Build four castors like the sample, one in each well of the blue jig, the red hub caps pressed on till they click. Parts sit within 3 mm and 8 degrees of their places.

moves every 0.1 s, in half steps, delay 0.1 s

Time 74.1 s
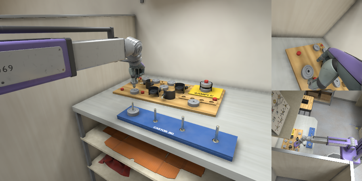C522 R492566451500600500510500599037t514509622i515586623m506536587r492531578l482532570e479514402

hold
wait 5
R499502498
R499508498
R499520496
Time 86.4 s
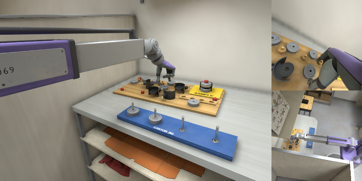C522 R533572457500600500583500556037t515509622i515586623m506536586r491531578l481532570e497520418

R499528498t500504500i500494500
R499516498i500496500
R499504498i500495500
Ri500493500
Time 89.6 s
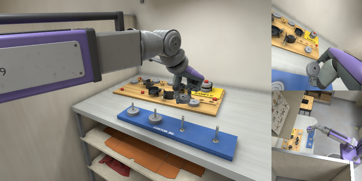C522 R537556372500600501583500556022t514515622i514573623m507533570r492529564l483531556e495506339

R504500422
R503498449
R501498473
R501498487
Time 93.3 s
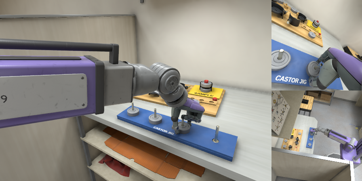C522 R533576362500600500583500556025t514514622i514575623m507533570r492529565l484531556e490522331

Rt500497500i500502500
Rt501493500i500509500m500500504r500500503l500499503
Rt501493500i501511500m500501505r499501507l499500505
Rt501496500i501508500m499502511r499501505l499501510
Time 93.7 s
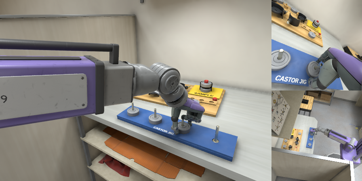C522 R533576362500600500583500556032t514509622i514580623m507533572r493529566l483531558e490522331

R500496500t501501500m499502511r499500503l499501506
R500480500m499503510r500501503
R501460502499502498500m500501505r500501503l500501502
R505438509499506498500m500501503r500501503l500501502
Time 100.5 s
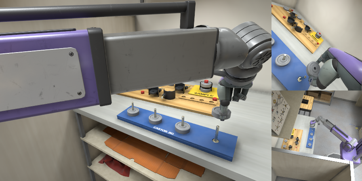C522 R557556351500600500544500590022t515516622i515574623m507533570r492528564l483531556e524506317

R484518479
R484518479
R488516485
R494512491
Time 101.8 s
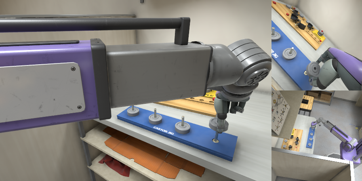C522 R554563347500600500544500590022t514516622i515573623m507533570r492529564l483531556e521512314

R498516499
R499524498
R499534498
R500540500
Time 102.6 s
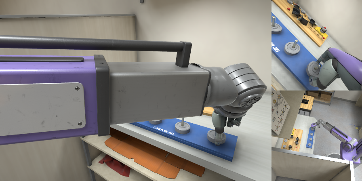C522 R554575347500600500544500590022t514516622i515574623m507533570r492529564l483531556e521521314

Ri500501500r499500500
Rt500499500r500500499
Rt500499500r500500499
Rt500497500i500502500
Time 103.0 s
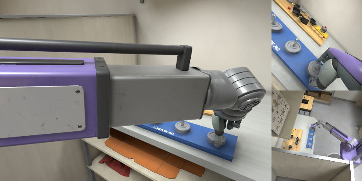C522 R554576347500600500544500590026t514514622i515576623m507533570r492528564l483531556e521522314

Rt500493500i500508500m500500504r500500503l500499504
Ri500510500m500501507r500499505l500500508
Rt500497500m500502512r500502509l500500506
R498496501t501501500i500503500m500502511r500501506l500502509
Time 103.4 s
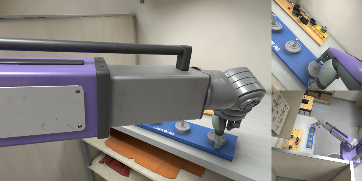C522 R554576347500600500544500590037t514507622i515585623m507533576r492528570l483530561e521522314

R498484501t501498500i500504500m499503508
R498468501m499502506r499502505l500502507
R497450505m500501503r499502504l500500504
R494440516500498500500m500501502r499501502l500501504
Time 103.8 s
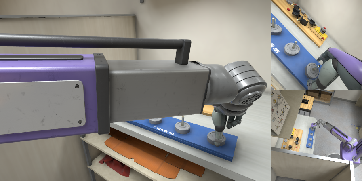C522 R554570347500600500544500590041t515506622i515589622m506536586r491531577l482532569e521518314

R483450546500496500500r500501501
R471468578500492500500
R462486605500490500500m500500501
R457494619502490499500
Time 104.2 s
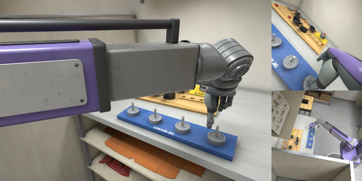C522 R549563361500600500540500592042t515505622i515589622m506536586r491532578l482532570e518511326

R455498626502490499500
R452498629502488499500
R453498626500488500500
R454498628500488500500
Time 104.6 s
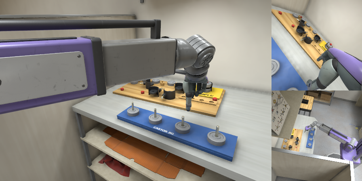C522 R540563387500600499533501595042t515505622i515589622m506536587r491532578l482532570e512511347

R454498628502488499500
R454498628502488499500
R453498626502488499500
R453498626502488501500
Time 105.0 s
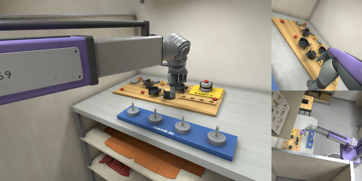C522 R532563410500600499526501597042t515505622i515589622m506536587r491532578l482532570e509511364

R455498626502490501500
R455498626502490499500
R453498626502488499500
R454498624502488499500
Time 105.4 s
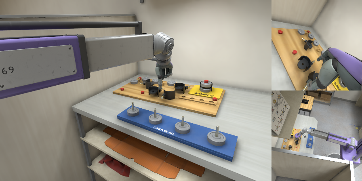C522 R522563436500600499518501598042t515505622i515589622m506536587r491532578l482532570e504511387

R457498617502490499500
R461498608502490499500
R469498585502492501500
R477498562502494501500
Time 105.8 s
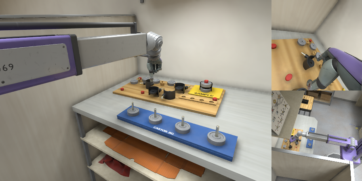C522 R513563462500600499510501599042t515505622i515589622m506536587r491532578l482532570e499512414

R486496535
R492496517
hold
hold
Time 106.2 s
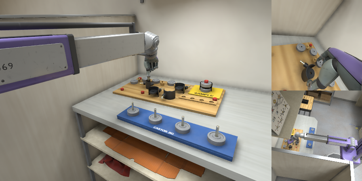C522 R511563467500600500509500600042t515505622i515589622m506536587r491532578l482532570e498512418

R501498498
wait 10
R501500498500498500500
R501506498
R501516498500496500500
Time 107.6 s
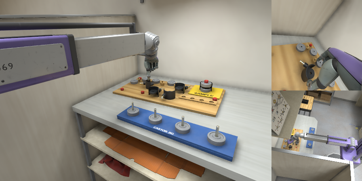C522 R512564467500600500508500600042t515505622i515589622m506536587r491532578l482532570e499512418

R501524498500496500500
R501528498
R501528498t500501500i500498500
R499522498t500504500i500495501
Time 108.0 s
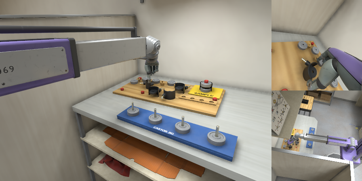C522 R512569467500600500506500600042t515505622i515589622m506536587r491532578l482532570e499517418

R499512498i500495501
R499504498i500493501
Rt500502500i500494500
Ri500496500
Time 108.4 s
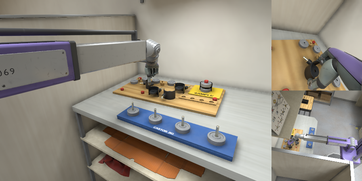C522 R512572467500600500506500600034t515509622i515581623m506536587r491532578l482532570e499519418

Rt500502500i500498500
Rt500503500i500497500m500500499
Rt501513499i501487500m500499496r500499496l501499497
Rt501521497i502478498m500498496l501499496
Rt501523496i502476497m500498496r500499496l502499496
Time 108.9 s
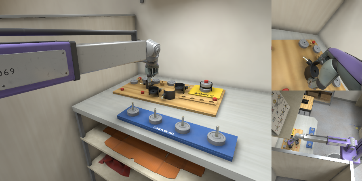C522 R512571467500600500506500600031t515511622i515578623m506535584r492531576l482532568e499519418

Rt501525495i502476496m500498496r500499496l502499496
Rt502525495m500498496r500499496l502500496
Rm500499496r500499496l501499496
R499488498m500499496r500499496l501499496
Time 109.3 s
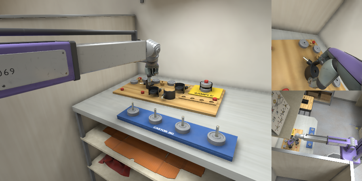C522 R512571467500600500506500600028t515512622i515578623m506533580r492530572l484531563e499519418

R499472498i503475496m500499496r500499496l500499496
R498444494500502500500m500499496r500499496
R497416488500508500500m500499496r500499496
R491404467500524500500i502475496m501499496r500499496l500501499
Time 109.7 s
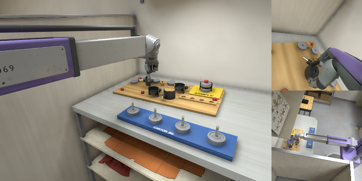C522 R512562466500600500508500600028t515512622i516578623m506532575r492529568l483530559e498511418

R482414439500544500500
R473440414500562500500m500500497r500500496l500501499
R467466399500576500500
R465484393500582500500
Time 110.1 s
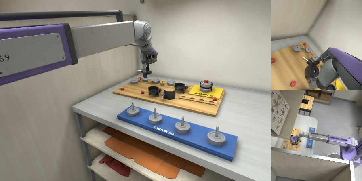C522 R507549451500600500547500588028t515512622i516578623m507532571r492528565l483531557e483500404

R465496391500582500500
R466500389498584501500
R464500389498586499500
R467500391498584499500
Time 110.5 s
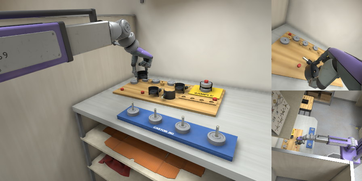C522 R500549430500600501587500549028t515512622i516578623m507532571r492528565l483531557e465499391

R464502389498584501500
R466506389498584501500
R464508389498586501500
R467510393498582501500
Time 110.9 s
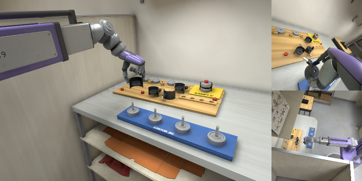C522 R494549411500600501600500500028t515512622i516578623m507532571r492528565l483531557e455500385

R469512399496578501500
R473512414496566501500
R478512433496552501500
R486508454496534501500
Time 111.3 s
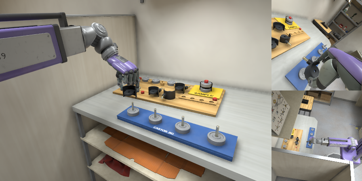C522 R487552390501600501586500449028t515512622i516578623m507532571r492528565l483531557e450502378

R493506475499518502500
R497502488499508502500
hold
hold
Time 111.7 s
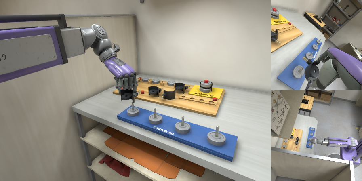C522 R486552387500600500581500441028t515512622i516578623m507532571r492528565l483531557e450503378

hold
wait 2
R502500499
hold
hold
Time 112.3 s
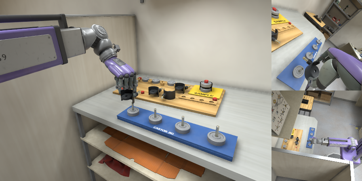C522 R486553387500600500581500441028t515512622i516578623m507532571r492528565l483531557e450503378

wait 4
R503506503
R507512511
R513518519
R517520524500502500500t503523495m500501499r500500498
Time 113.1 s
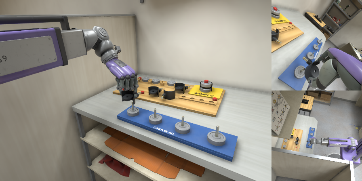C522 R487554389500600500581500441028t515512622i516578623m507532571r492528565l483531557e451504379

R517522526
R516518523
R512514513
R506510507
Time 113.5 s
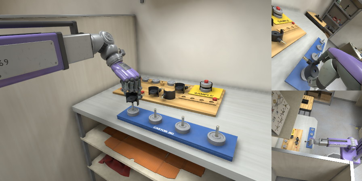C522 R491559394500600500580500441028t517512622i516578623m507533570r492528564l483531557e455508386

R502508501
R499506498
R499506498
R499506498
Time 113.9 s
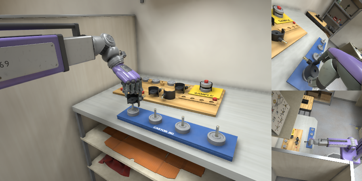C522 R491561395500600500581500441028t517512622i516578623m507533570r492528564l483531557e455510386

R501504498
hold
hold
Rt500523495
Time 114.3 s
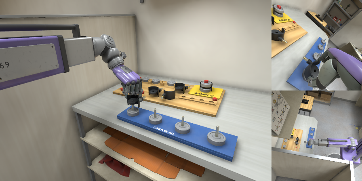C522 R491562395500600500581500441028t517512622i516578623m507533570r492528564l483531557e455510386

R499498498
R499500498
R499502498
R499510498
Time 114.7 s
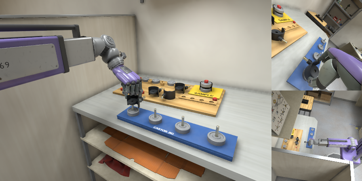C522 R491562395500600500581500441028t516512622i516578623m507533570r492528564l483531557e455511386

R500520500
R502528499
R501530498
R499524498t500512498i500487499r500500499
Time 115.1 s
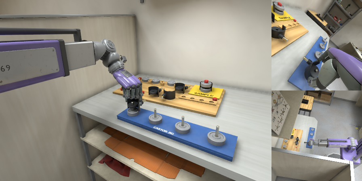C522 R491567395500600500581500441028t516512622i516578623m507533570r492528564l483531557e455514386

R499514498t501500500i500501500r500500501
R499508498t500499500r499500500
Rr500500499
Rt499499500i500499500r500500499
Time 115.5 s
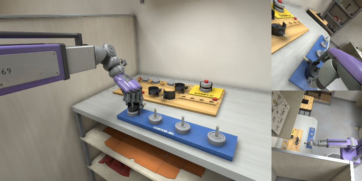C522 R491570395500600500581500441031t516511623i516581623m507533570r492528565l483531557e455517386

Rt499499500i501500500
Rt500495500i501504500m500500501r500500501
Rt499492499i500510499m500501508r499501506l500500502
Rt499494499i499509499m500502509l500500509
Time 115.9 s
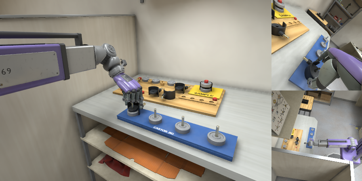C522 R491570395500600500581500441037t516506622i516585623m507533572r492528566l483531557e455517386

Rt499499499i499505499m500502509r499503507l500500506
R501490498m500503508r500501504l500500506
R501474498t500502500i500499500m500502507r500501503
R503456503m500501506r500501503
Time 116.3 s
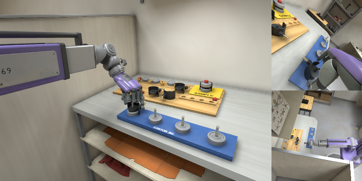C522 R491568395500600500581500441042t515505622i515590622m507536583r492530573l483531564e455515386

R507440512r500501503l500501502
R519440534r500501503l500501502
R540460566r500500503l500502505
R557484597
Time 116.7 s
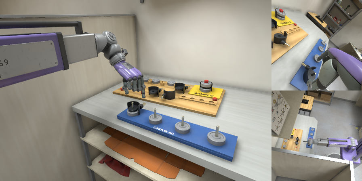C522 R495557402500600500581500441042t515505622i515589622m507536586r492531577l482532567e459507393

R568498614
R571506620
R567516612l500500501
R560522600
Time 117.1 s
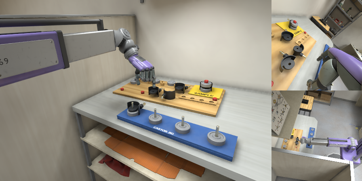C522 R509559425499600499580500441042t515506622i515589622m507536586r492531579l482533570e473508417

R546522579
R532518551
R517512526
R509506510
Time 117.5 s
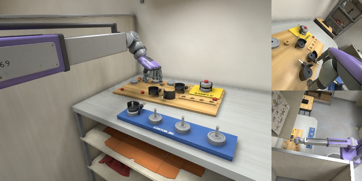C522 R516563438500600499580500441042t515506622i515589622m507536586r492531579l482532570e480511429

R502500501502502499500
hold
hold
R499498498
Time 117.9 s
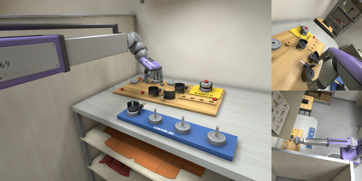C522 R516563438500600500580500440042t515506622i515589622m507536586r492531579l482532570e480512430

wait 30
R499502498
R499506496
R499516496
R499524496
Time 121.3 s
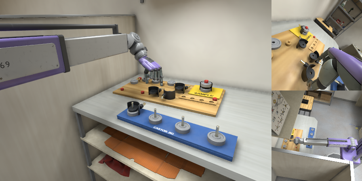C522 R516564438500600500580500440042t515506622i515589622m507536586r492531579l482532570e480513430

R499530498
R499530498i500490501
R501522498t500504500i500487501
R501512496
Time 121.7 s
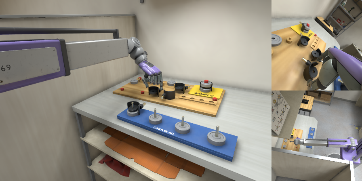C522 R516570438500600500580500440040t515506622i515585623m507536586r492531579l482532570e480519430

hold
Rt500499500i499500500
Rt500507500i500492499m500500499r500500498l500500499
Rt501517499i502482498m500498496r500499496l501499496
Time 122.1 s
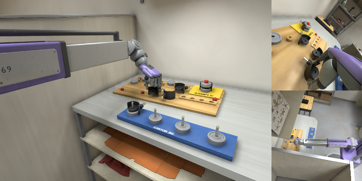C522 R516571438500600500580500440035t515507622i515578623m507536586r492531579l482532570e480519429

R499498498t501524497i503475496
Rm500498496r500499496l501499496
Rt501526495i502472495m500498496r500499496l501499496
Rm500498496r500499496
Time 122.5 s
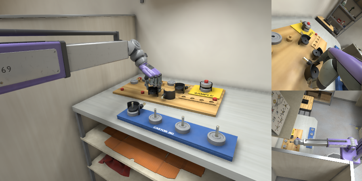C522 R516571438500600500580500440029t515511622i516576623m507534582r492530575l483531565e480519429

Ri503472494m500499496r500499496l501500496
Rm500499496r500499496l501500496
Rm500499496r500499496l501500496
R499492498m500499496r500499496l500500497
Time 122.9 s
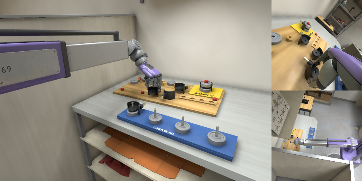C522 R516571438500600500580500440028t515511623i515576623m507532577r492529570l484531560e480519429

R499478498m500499496r500499496l500500498
R500454494
R499428488m500500497r500500496l500500499
R498422468
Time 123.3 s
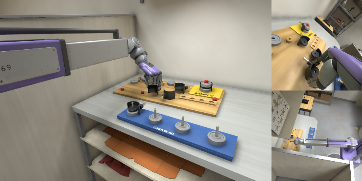C522 R516566438500600500580500440028t515511623i515576623m507531573r492528567l484531558e480512428

R496432437500498500500
R493458405m500501498r500501498
R492478384500496500500
R490492370
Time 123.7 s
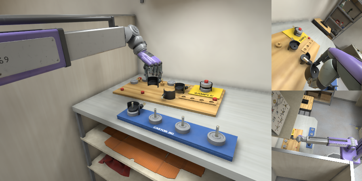C522 R515554424500600500581500441028t515511623i515576623m507532571r492528565l483531557e477504412

R490498368
R490498368499498498500
R490498368498496499500
R489498373498496501500
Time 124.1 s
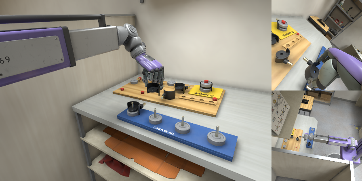C522 R513554401500600501582500442028t515511623i515576623m507532570r492529565l483531557e474504392

R489498383
R493498403
R495498427
R496498453500498500500
